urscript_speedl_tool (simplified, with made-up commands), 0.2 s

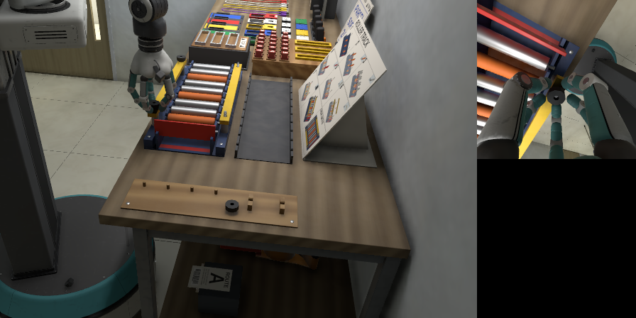R -190 531 1017, 0 100 0, -83 0 55, 36, tips 0 -26 146, 25 -8 147, 15 22 147, -15 21 146, -25 -9 147. Base. Camera 1425, 3 56 83, 100 -6 0

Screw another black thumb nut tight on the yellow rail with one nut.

speedl(in_tool([0.000, 0.000, 0.000, 0.00, 0.00, 0.00]), a=5)
rq_move(212)
set_thumb([0.000, 0.015, 0.000])
set_index([-0.010, 0.000, 0.000])
set_middle([-0.005, -0.010, 0.000])
set_ring([0.010, -0.010, 0.000])
set_little([0.010, 0.005, 0.000])
set_base([0.000, 0.000, 0.00])
